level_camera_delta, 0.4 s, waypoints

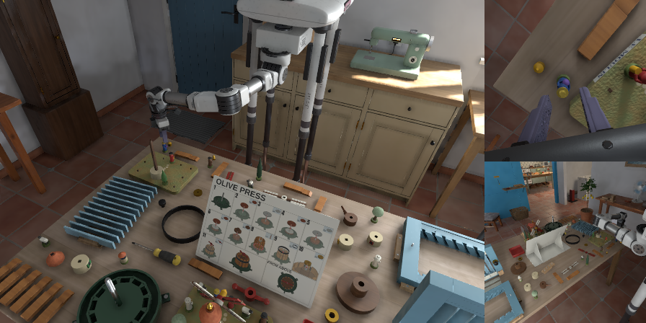R -360 884 1222, 0 100 1, 48 0 -88, 39. Base. Camera 972, 1 64 77, 100 -2 0

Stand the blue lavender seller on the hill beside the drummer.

R494574502500506500500
